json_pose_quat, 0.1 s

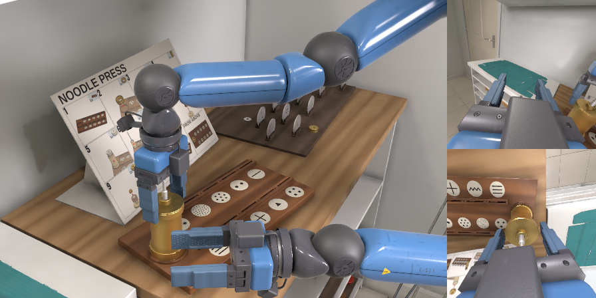R 614 141 133, 0 0 -100, 31 95 0, 77. L 533 336 191, 96 26 0, 26 -96 0, 63. Base. Camera 384 842 670, 15 -85 -50, -98 -18 1
{"right": {"position": [0.614, 0.141, 0.133], "rotation": [0.000, -0.158, -0.987, 0.002], "gripper": 0.077}, "left": {"position": [0.533, 0.336, 0.191], "rotation": [0.094, -0.700, -0.093, -0.702], "gripper": 0.063}, "base": [0.000, 0.000, 0.000]}

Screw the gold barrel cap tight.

{"right": {"rotation": [0.000, -0.093, -0.996, 0.002], "gripper": 0.055}}
